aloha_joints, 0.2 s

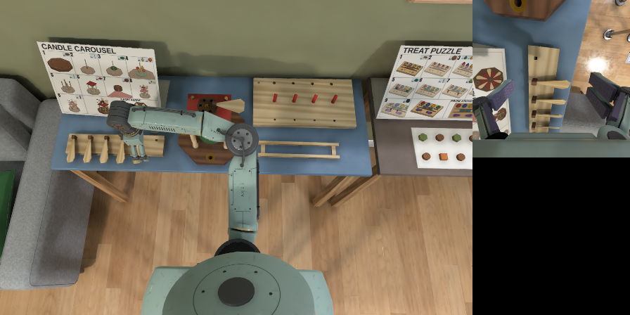R joints 7 109 -89 91 106 -91 -11, 645 351 120, 6 0 -100, -99 -10 -6, 120. Torso joints 571. Base. Camera 202 3 1236, 33 1 -94, 2 -100 0
[0.115, 1.905, -1.546, 1.596, 1.847, -1.583, -0.186, 1.00, 0.571, 0.000, 0.000, 0.000]

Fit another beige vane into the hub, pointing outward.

[0.027, 1.867, -1.601, 1.541, 1.801, -1.545, -0.069, 1.00, 0.571, 0.000, 0.000, 0.000]
